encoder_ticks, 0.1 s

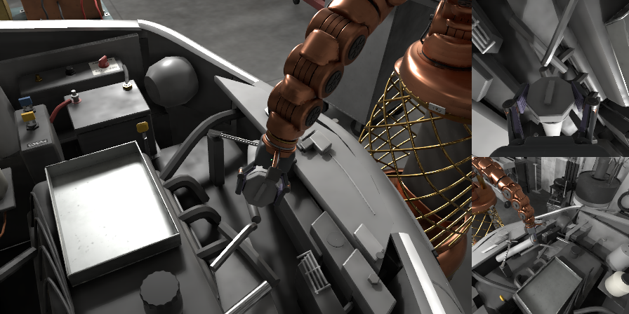R joints -34 19 16 15 -26 14 -36, 738 156 212, 31 1 -95, 79 -56 25, 73. Torso joints 591. Camera 1042 670 873, -32 -66 -68, -90 44 0
1660,2270,2234,2220,1749,2203,1641,73,591

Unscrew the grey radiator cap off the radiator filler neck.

1641,2291,2257,2176,1910,2262,1443,62,591
